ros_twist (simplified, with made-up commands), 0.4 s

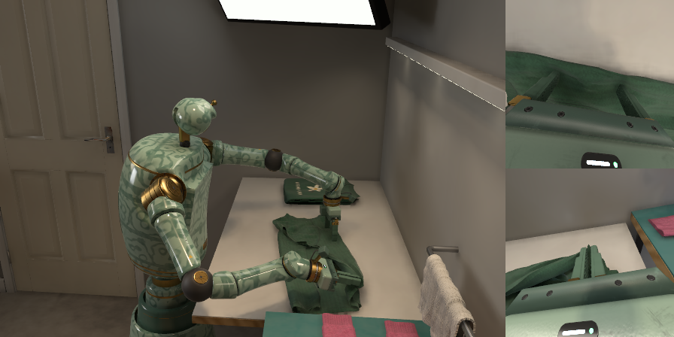R 696 -264 900, 95 17 -26, 17 -98 1, 7. L 626 186 837, 0 0 -100, 23 -97 0, 106. Base. Camera 575 -1563 1708, -14 93 -33, 99 14 -1

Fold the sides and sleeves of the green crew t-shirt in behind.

right_twist: {linear: {x: 0.032, y: 0.006, z: 0.003}, angular: {x: 0.00, y: 0.09, z: 0.00}}
right_gripper: {position: 0.004}
left_twist: {linear: {x: 0.000, y: 0.000, z: 0.022}, angular: {x: 0.00, y: 0.00, z: 0.00}}
left_gripper: {position: 0.106}
cmd_vel: {linear: {x: 0.000, y: 0.000}, angular: {z: 0.000}}
